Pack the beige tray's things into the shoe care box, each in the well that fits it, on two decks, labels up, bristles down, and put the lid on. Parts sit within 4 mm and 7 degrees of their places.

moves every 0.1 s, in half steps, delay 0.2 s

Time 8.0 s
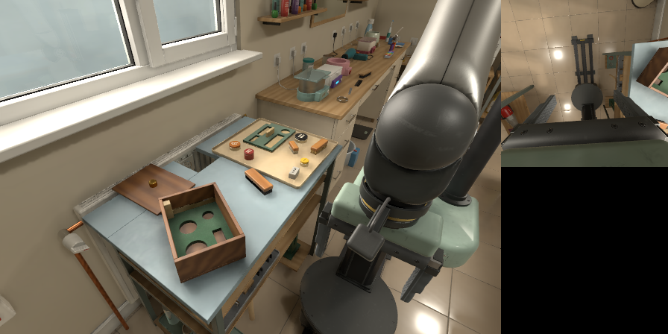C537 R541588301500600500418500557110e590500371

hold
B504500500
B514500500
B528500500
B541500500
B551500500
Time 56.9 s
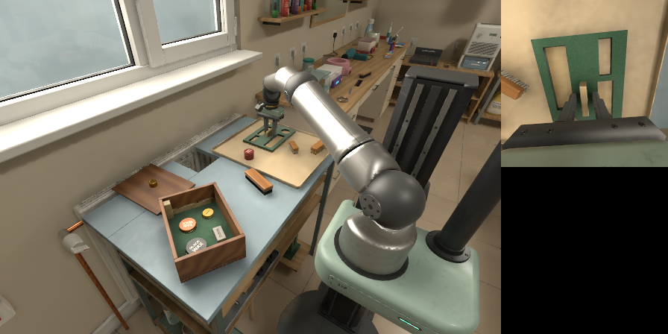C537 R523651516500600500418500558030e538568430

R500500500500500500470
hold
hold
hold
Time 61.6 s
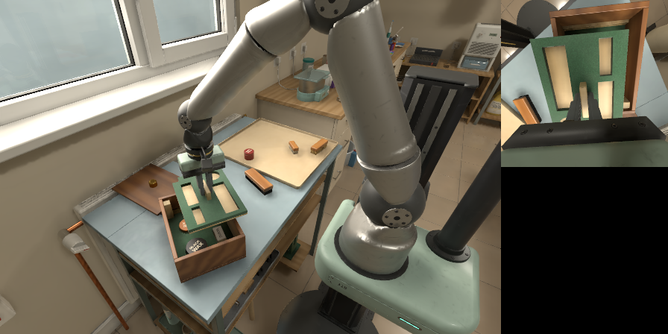C537 R467626380499600501409500458011e531507353

R487510473
R496508490
R501508499
R503510497
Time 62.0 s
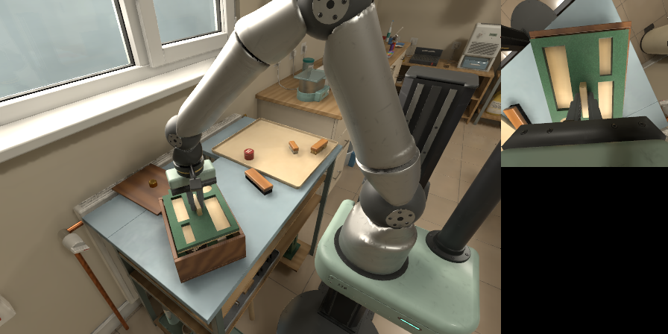C537 R464628373499600503409500458011e528508350

R503512494
R503514494
R501514499497500500500
R497514503494500497500
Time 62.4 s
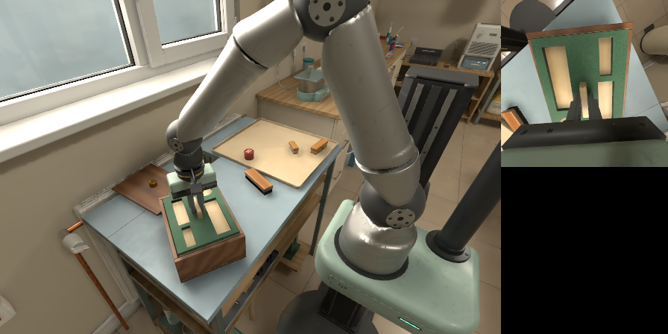C537 R465631372499600503409500458011e527509350

R497508503
hold
hold
hold
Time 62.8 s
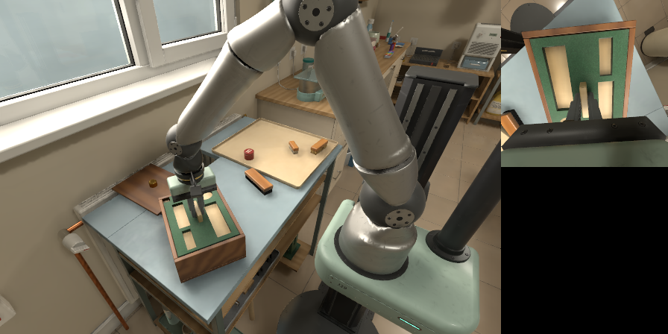C537 R465633373500600501409500458011e525510352

R500518500
R501536501
R500538500e475516500
R500530500e479514498
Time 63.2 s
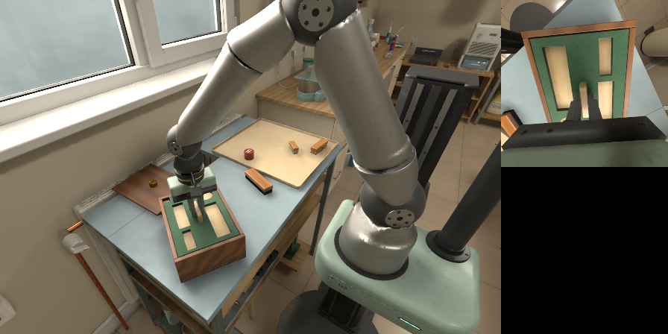C537 R465636373500600501409500458011e522511352

R500522500e484510501
R501516501e489508503
R500508500e496504501
Re500502500
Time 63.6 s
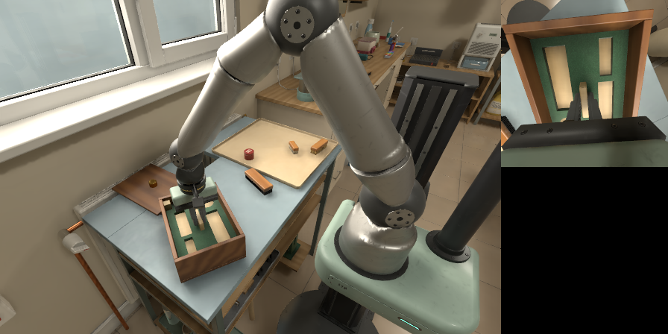C537 R465642373500600501409500458011e519514352

R500500500
hold
R500500500500500500512
hold
hold
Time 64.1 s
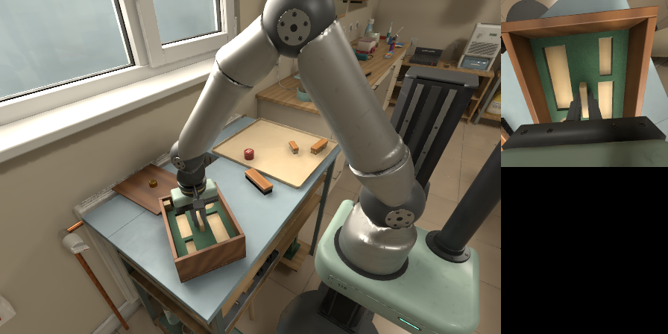C537 R465643373500600501409500458022e519514353

hold
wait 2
R500478500
R501452501
R504428513500502500500
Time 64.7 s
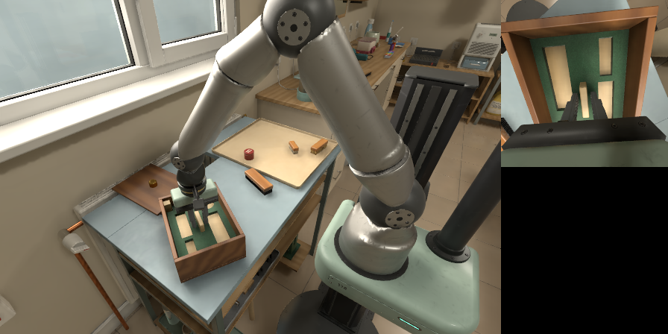C537 R465641373500600501409500458023e520513352

R510420530500504500500
R521438561500512500500
R529466586499518499537
R532490601499522499500
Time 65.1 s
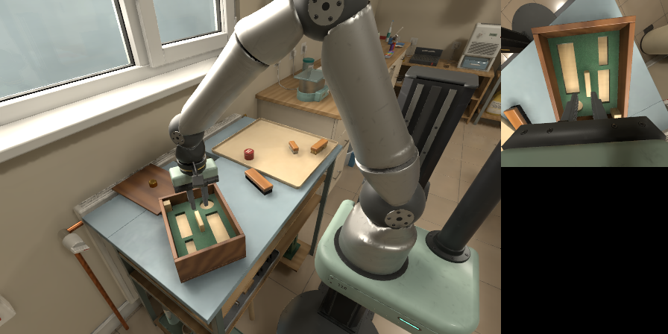C537 R467626380499600501408500462023e530507353

R535502601500522500500
R535508601500522500500
R533508602500522500500
R533508602500522500500
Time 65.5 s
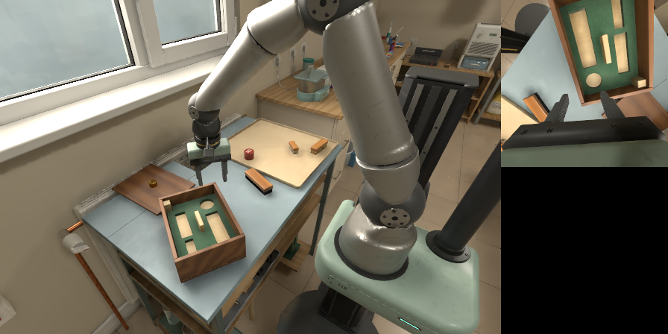C537 R475625402500600500402500478060e531508361

R533508602501524499500
R533510602501522499500
R533510602500522500500
R535508601500522500500
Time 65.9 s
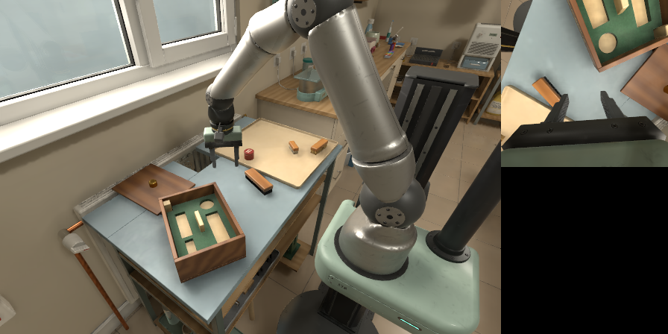C537 R482627425500600500400500495060e528512371

R535508601501522501500
R533510602501522501500e486532551
R535510601500522500500
R532514601500522500500
